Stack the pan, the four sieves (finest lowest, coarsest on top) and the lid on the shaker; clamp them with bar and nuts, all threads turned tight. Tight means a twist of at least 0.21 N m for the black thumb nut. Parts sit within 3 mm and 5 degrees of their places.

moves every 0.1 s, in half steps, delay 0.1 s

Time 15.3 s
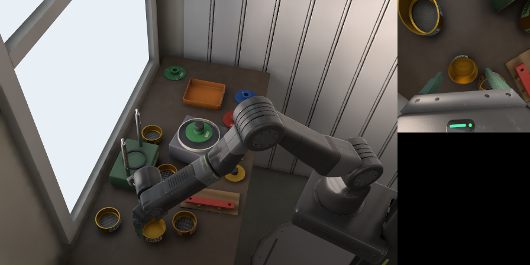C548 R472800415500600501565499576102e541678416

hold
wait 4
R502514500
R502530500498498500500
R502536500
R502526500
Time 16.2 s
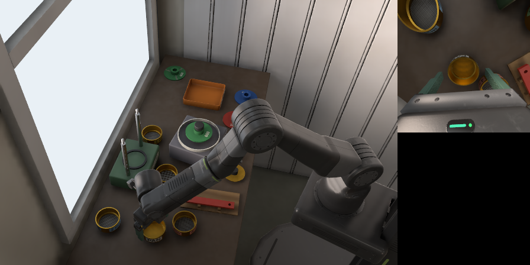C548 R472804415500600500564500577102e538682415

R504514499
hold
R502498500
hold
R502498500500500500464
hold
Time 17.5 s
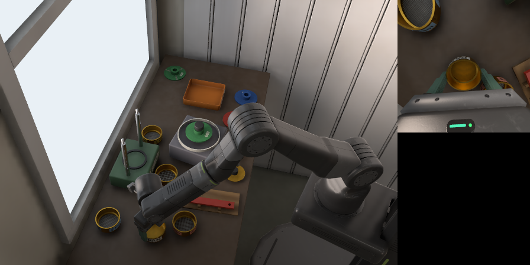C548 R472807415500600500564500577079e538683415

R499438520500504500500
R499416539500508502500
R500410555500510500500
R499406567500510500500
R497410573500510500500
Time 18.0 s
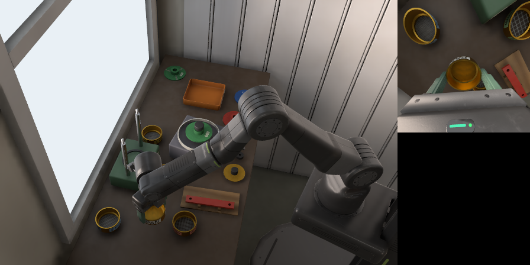C548 R471787426500600500569500572079e545671423

R497412575502512500500
R497412575502512500500
R497412573500510500500
R497414575500510500500
R497414575500510500500
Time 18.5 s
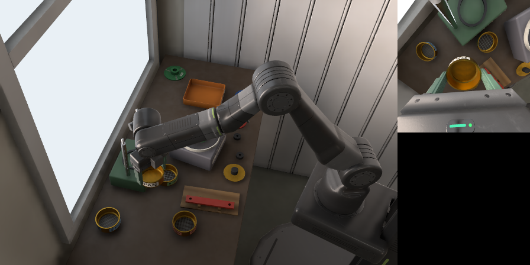C548 R470764446500600500576500565079e552663434

R497414575500512500500
R491414576500512500500
R482418576500510500500
R471424573500510500500
R457434570502510500500
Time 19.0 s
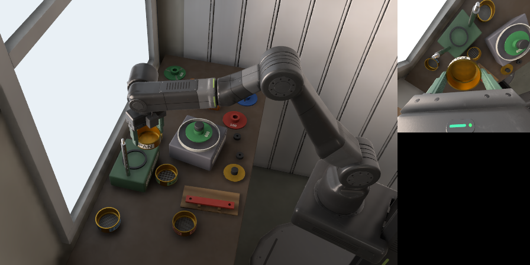C548 R466742466500600499582500557079e553662443

R447458560502510500500
R445490545500508500500
R454536530500508500500
R466574521500508500500
R483598512500510500500
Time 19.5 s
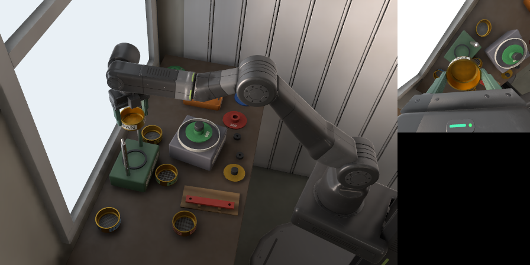C548 R453745477501600500586499550079e540676449

R492606506501510502500
R500610502501510502500
R502608500
R504602501500504500500
R504592501
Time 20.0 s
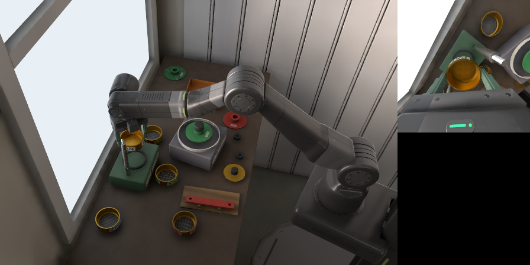C548 R452774478500600500590499544079e535685450

R504570501
R504546501
R502522500
hold
hold
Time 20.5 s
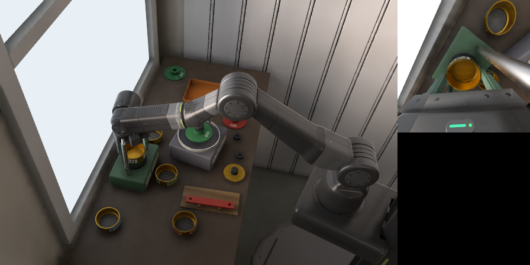C548 R452786478500600500590500544079e532689450

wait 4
R504504501
R504510501
R502514500
R502512500
R502512499
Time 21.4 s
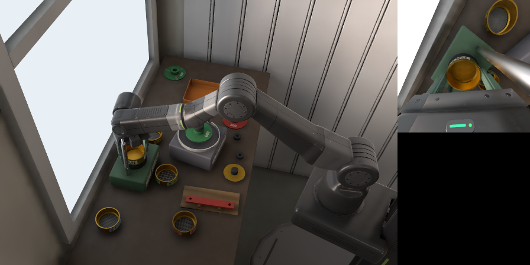C548 R452788478500600500590499544079e531690450

R502510500
R502506500
hold
hold
R504498501500500500523
hold
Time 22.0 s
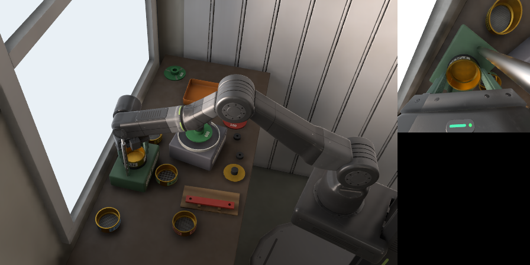C548 R452791478500600500590500544079e531691450

hold
R502498500
hold
hold
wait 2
R502470500
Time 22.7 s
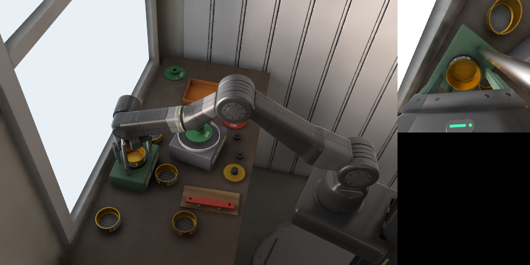C548 R452791478500600500590499544102e531691450

R502438500
R502410500500500502500
R505400505
R507392516
R510394527
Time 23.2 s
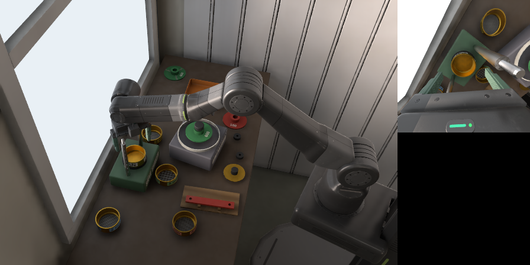C548 R452769479500600500590500544102e536682450

R516404545
R523416561
R527430578
R529446589
R531464596
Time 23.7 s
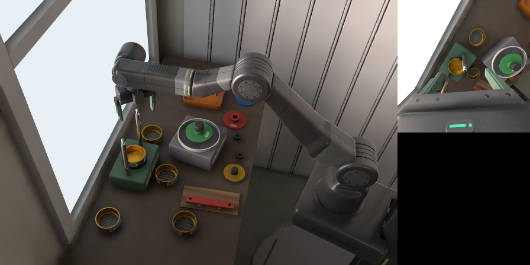C548 R457748496500600500590500544102e542677458

R531482596
R528514584
R523544569
R516576545
R509594525
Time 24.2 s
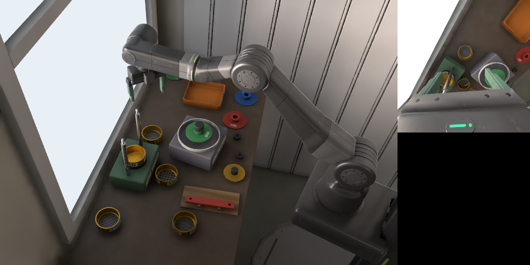C548 R463752516500600500590500544102e543679468

R506604510
R504606501
R502606499
R502606499
R502598499
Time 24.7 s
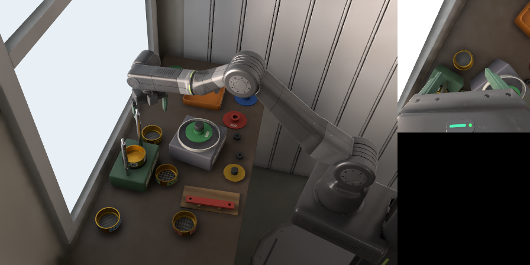C548 R464783518500600500590500544102e537690472

R502586499
R500564500
R502544500
R502520500
R502506499
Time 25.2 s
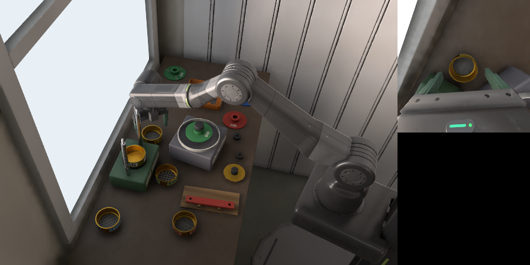C548 R464799518500600500590500544102e534697473

hold
hold
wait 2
R502514500
R502532500
R500538500
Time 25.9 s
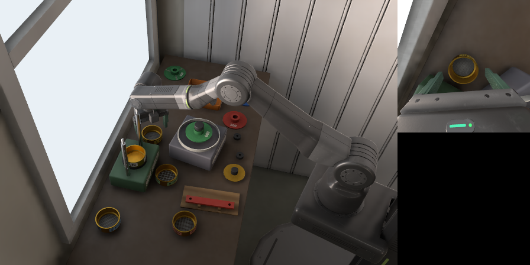C548 R464802518500600500590500544102e533699473

R501532496
R498498500500500500500
hold
hold
hold
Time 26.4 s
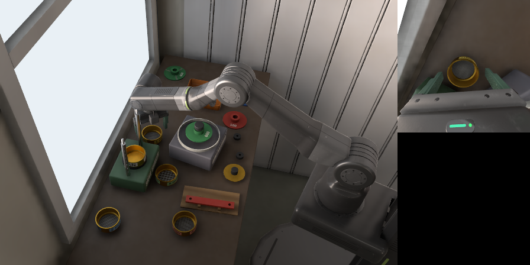C548 R464803518500600500590500544102e533700474

hold
R503498495496500499500
R506498493491500496500
R505502495489500493500
R507510497491500496500
R504518499494500499500
R504518501
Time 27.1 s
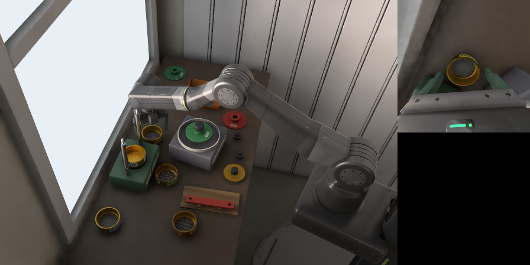C548 R465805517503600493590500544102e532704476

R502510500
R502502500500500500500
hold
hold
R502498500500500500464
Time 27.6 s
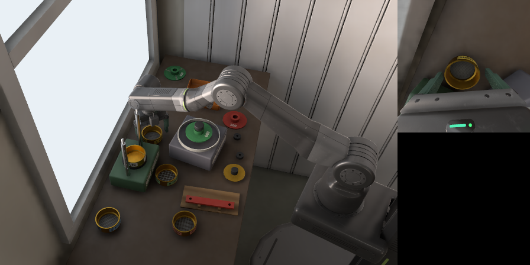C548 R465807517503600492590500544102e531705476

hold
hold
R500498498
hold
hold
hold
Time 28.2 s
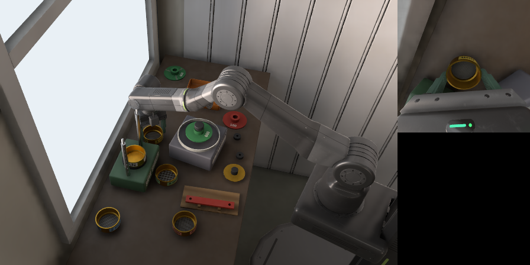C548 R465807517504600492590500544079e531705476

hold
R502470500
R502438500
R502408500
R502398499
R502390499
R502390499
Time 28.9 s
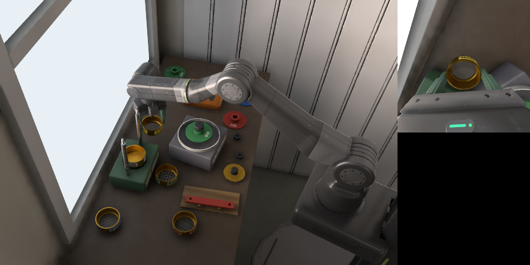C548 R465788517503600492590500544079e536693474

R502390499
R502390499
R501390496
R500392492
R495396478
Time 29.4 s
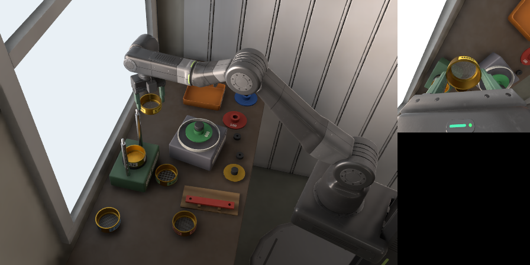C548 R465762517503600492590500544079e540685472

R490400463
R483414441
R478426425
R475444414
R472462407
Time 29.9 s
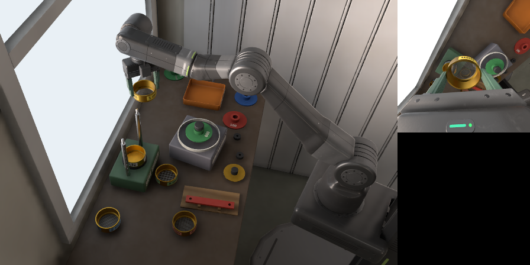C548 R461737505504600493590500544079e541681465

R471484403
R472506407
R479538423
R484568445
R493588470
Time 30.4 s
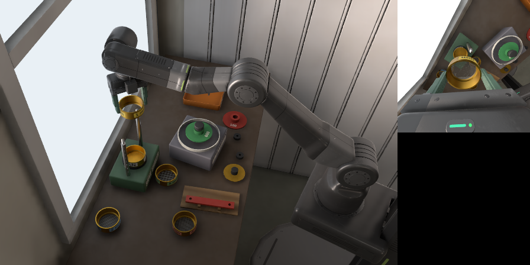C548 R453738480504600493590500544079e538680452

R499600487
R503604497
R502604499
R502596500
R502586500
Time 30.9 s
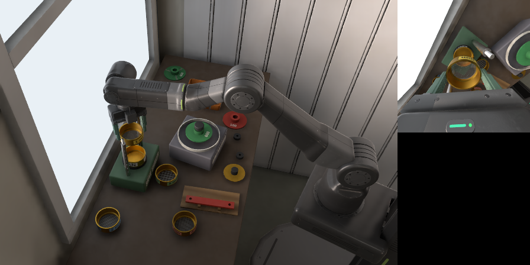C548 R452763477504600492590500544079e535684452

R503564503
R504542501
R502520500
hold
hold
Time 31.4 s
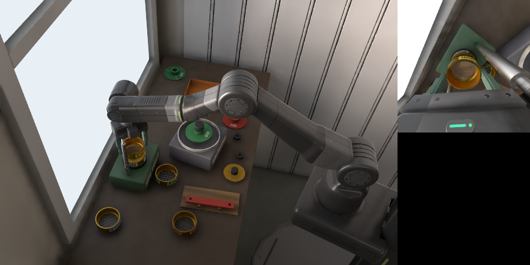C548 R452779477504600492590500544079e532689452

hold
R503502503
R503508503
R503512503
R503512503
R504512501
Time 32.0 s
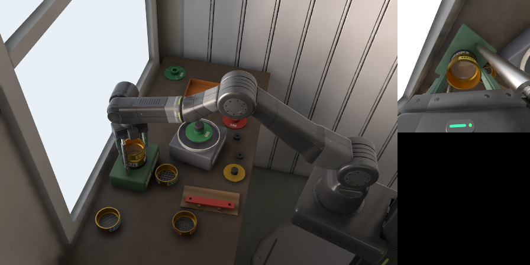C548 R452781478504600492590500544079e532690452

R502512500
hold
hold
hold
hold
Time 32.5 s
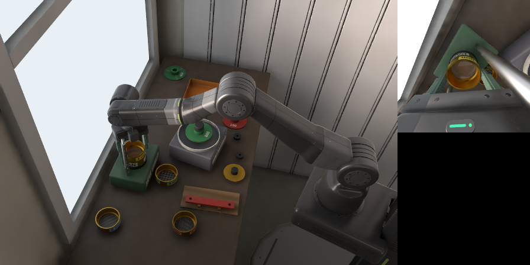C548 R452783478504600492590500544079e531691452

R502498500500500500523
hold
hold
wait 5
R504470501
R504438501
